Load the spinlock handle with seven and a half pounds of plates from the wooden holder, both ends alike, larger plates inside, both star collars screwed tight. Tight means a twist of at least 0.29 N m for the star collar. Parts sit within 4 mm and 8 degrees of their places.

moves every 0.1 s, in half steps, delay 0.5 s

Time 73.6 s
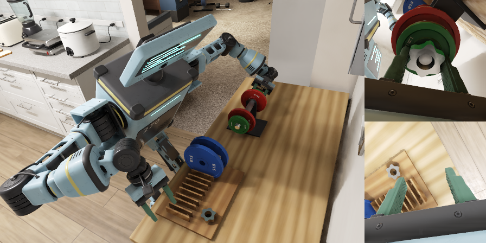C538 R468670363532593481425513435063e375636362 L573695535449500414582530451049e542649598

L500500497483502469514
hold
hold
L500500500500500500500
L500500500502500506500
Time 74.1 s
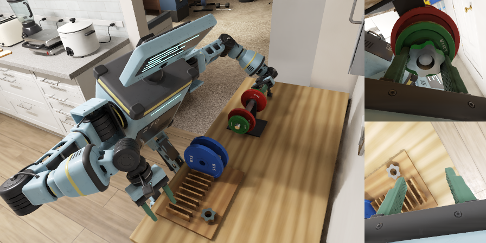C538 R468670363532593481425513435063e375636362 L573695535449500414567436461049e540651599

L500500500523500541500
L500500500545500575500
L501500501554500591500
L501500501554498594500
L500500500554498594500
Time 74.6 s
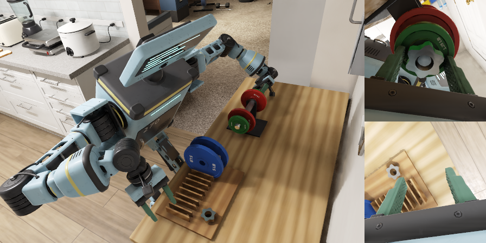C538 R468670362532593481425513435063e375636362 L573695534449500414561430464063e540651599

L500500500554498594500e500500497
L500500500554500594500
L500498503554500594500
L500500503557498594500
L501500501555498593500
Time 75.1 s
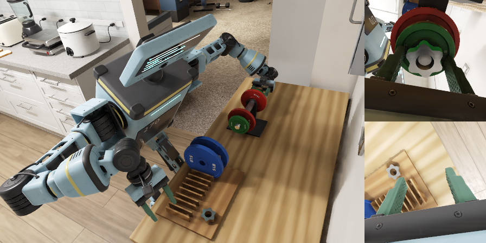C538 R468670363532593481425513435063e375636362 L573695535449500414586509449063e542649598

L500500500554500594500
L500500500554500594500e500502497
L501500501554498594500
L501500501554498591500
L500500500546500579500
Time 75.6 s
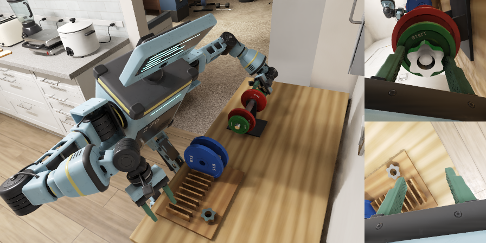C538 R468670363532593481425513435063e375636362 L574695535449500414537590479063e542648598

L500500500535500560500
L500500500519500531500
L500500500506500510500
hold
L500500500499500499460
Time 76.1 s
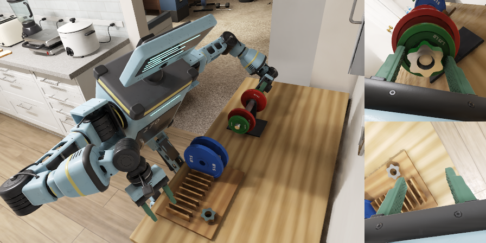C538 R468670363532593481425513435063e375636362 L574695535449500414453584528063e543647597

L500500500499500499460
L500500500500500500460
L501500499500500500490
L501500499500500500490
L501500499500500500490
